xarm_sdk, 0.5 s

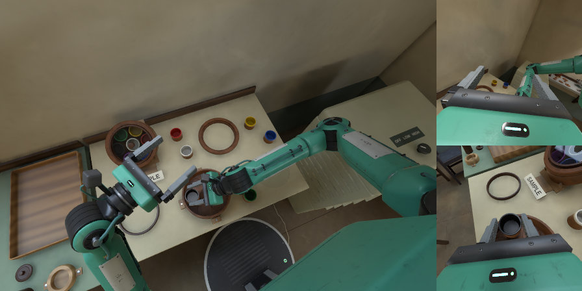R 433 114 117, 28 73 -62, 94 -35 2, 53. L 468 110 443, 29 -96 -7, -95 -29 14, 110. Camera 279 116 871, 34 -23 -91, -50 -86 3
right.set_servo_cartesian([433.3, 114.2, 117.2, 178.6, -51.5, 70.5])
right.set_gripper_position(408)
left.set_servo_cartesian([468.3, 110.1, 443.0, 117.6, -81.2, -10.7])
left.set_gripper_position(850)

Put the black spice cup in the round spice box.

right.set_servo_cartesian([435.0, 116.5, 73.0, 178.2, -51.3, 70.8])
right.set_gripper_position(355)
left.set_servo_cartesian([467.8, 109.5, 443.2, 118.0, -81.3, -11.1])
